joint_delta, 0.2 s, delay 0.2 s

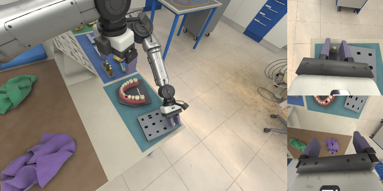R joints 92 12 -78 88 -88 96 -18, 519 39 400, 2 11 -99, 100 8 3, 94. L joints 69 18 -114 38 -4 2 -77, 770 192 58, 75 -33 -57, -40 -91 0, 28. Torso joints 442. Base. Camera 761 -172 676, -29 50 -82, 75 65 13

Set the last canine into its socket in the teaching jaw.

L491493511482496508495472
